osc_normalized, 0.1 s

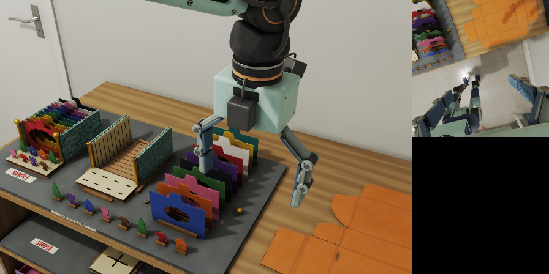R 379 -272 1208, 0 0 -100, 0 -100 0, 138. Base. Camera -61 -462 1620, 71 43 -56, 51 -86 0

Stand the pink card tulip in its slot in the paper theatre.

[0.000, 0.000, 0.000, 0.000, 0.000, 0.000, -1.00, 0.032, 0.012, 0.003]
